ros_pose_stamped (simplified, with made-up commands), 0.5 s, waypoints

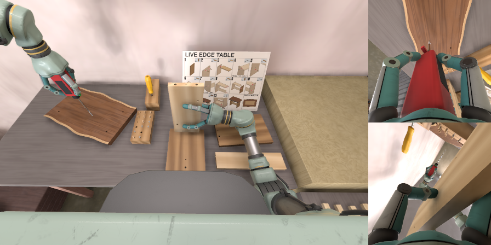R 515 -8 1022, 25 97 0, -97 25 2, 99, tips 0 10 126, 70 41 143, -68 46 143. L 532 446 1114, 1 0 -100, 100 0 1, 40, tips 0 25 145, 24 -14 146, -26 -15 146. Base. Head 1 55. Camera 100 3 1521, 57 1 -82, 1 -100 0
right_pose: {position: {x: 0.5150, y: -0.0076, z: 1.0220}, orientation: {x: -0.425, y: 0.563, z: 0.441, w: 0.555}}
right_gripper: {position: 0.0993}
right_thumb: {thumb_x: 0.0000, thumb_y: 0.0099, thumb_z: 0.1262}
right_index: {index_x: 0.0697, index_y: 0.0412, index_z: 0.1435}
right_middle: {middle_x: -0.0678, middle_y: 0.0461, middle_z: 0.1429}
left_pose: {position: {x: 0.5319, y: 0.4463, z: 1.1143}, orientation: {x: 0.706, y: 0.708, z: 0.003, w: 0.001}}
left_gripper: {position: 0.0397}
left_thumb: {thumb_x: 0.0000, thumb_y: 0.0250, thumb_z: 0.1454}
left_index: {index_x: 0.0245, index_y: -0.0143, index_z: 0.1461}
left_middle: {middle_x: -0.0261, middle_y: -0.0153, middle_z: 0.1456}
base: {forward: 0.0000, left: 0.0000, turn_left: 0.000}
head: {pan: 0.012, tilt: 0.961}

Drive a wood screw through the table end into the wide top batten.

right_pose: {position: {x: 0.5064, y: -0.0015, z: 1.0936}, orientation: {x: -0.448, y: 0.538, z: 0.412, w: 0.583}}
right_gripper: {position: 0.1015}
right_thumb: {thumb_x: 0.0000, thumb_y: 0.0199, thumb_z: 0.1142}
right_index: {index_x: 0.0646, index_y: 0.0366, index_z: 0.1455}
right_middle: {middle_x: -0.0729, middle_y: 0.0371, middle_z: 0.1437}
left_pose: {position: {x: 0.5312, y: 0.4464, z: 1.1157}, orientation: {x: 0.706, y: 0.709, z: 0.004, w: 0.001}}
left_gripper: {position: 0.0245}
left_thumb: {thumb_x: 0.0000, thumb_y: 0.0001, thumb_z: 0.1332}
left_index: {index_x: -0.0226, index_y: 0.0027, index_z: 0.1130}
left_middle: {middle_x: 0.0209, middle_y: 0.0030, middle_z: 0.1096}
base: {forward: 0.0001, left: 0.0000, turn_left: 0.000}
